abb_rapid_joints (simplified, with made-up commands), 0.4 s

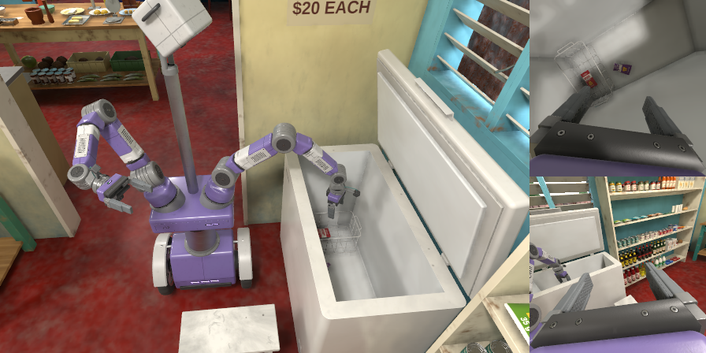R joints -9 -15 -14 123 70 60 69, 374 -97 1114, 44 89 -8, 90 -44 4, 94. L joints 70 24 -12 90 0 41 152, 121 678 712, 0 11 -99, 78 -62 -7, 94. Torso joints 23. Camera 1155 232 1893, -74 7 -67, 9 100 1
T_ROB_R: MoveAbsJ [-8.9,-14.9,-13.9,123.0,70.2,60.1,69.2], v10, fine, tool0;
T_ROB_R: g_MoveTo 94.0;
T_ROB_L: MoveAbsJ [69.7,24.2,-11.8,89.5,0.2,41.0,151.8], v10, fine, tool0;
T_ROB_L: g_MoveTo 93.7;
Set_torso [23.2];

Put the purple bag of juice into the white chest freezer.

T_ROB_L: MoveAbsJ [58.7,7.7,-17.3,99.9,-11.3,37.4,162.9], v300, fine, tool0;
T_ROB_L: g_MoveTo 94.0;
